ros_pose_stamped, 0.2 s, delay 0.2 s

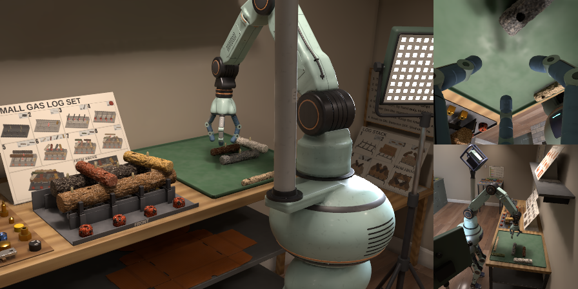R 463 -49 112, -8 8 -99, -97 -25 5, 66, tips 0 -41 147, 35 20 147, -35 21 147. Base. Camera -848 1095 636, 73 -62 -30, -64 -77 3
pose: {position: {x: 0.4628, y: -0.0494, z: 0.1120}, orientation: {x: -0.787, y: 0.614, z: 0.054, w: 0.008}}
gripper: {position: 0.0657}
thumb: {thumb_x: 0.0000, thumb_y: -0.0411, thumb_z: 0.1466}
index: {index_x: 0.0352, index_y: 0.0205, index_z: 0.1467}
middle: {middle_x: -0.0349, middle_y: 0.0208, middle_z: 0.1467}
base: {forward: 0.0000, left: 0.0000, turn_left: 0.000}

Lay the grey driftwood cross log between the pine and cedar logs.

pose: {position: {x: 0.4725, y: -0.1407, z: 0.0746}, orientation: {x: -0.705, y: 0.707, z: 0.056, w: -0.004}}
gripper: {position: 0.0656}
thumb: {thumb_x: 0.0000, thumb_y: -0.0415, thumb_z: 0.1466}
index: {index_x: 0.0344, index_y: 0.0202, index_z: 0.1461}
middle: {middle_x: -0.0345, middle_y: 0.0212, middle_z: 0.1460}
